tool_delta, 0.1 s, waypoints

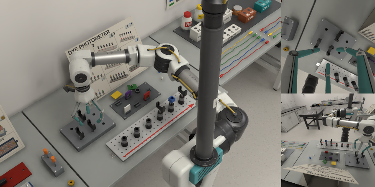R -234 1277 989, 2 100 -1, 74 0 67, 69, tips 0 -40 199, 35 20 200, -35 20 200. Base. Camera 1406, 0 75 67, 100 0 0

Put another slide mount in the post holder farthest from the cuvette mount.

R505491500501501500500t500500500i500500500m499499500 B500500500
